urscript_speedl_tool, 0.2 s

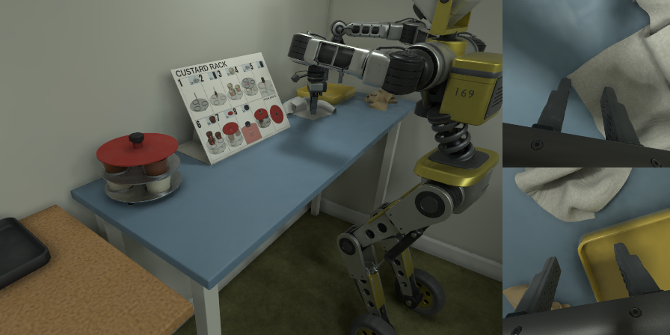R 362 340 1495, 0 100 0, -73 0 68, 61. L 252 427 1325, 0 100 -1, 4 1 100, 35. Base. Camera 463, 0 46 89, 100 0 0

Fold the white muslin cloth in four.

speedl(in_tool([0.000, 0.000, 0.000, 0.00, 0.00, 0.00]), a=5) # right
rq_move(114) # right
speedl(in_tool([-0.001, 0.003, 0.025, -0.01, 0.00, -0.02]), a=5) # left
rq_move(175) # left
set_base([0.000, 0.000, 0.00])
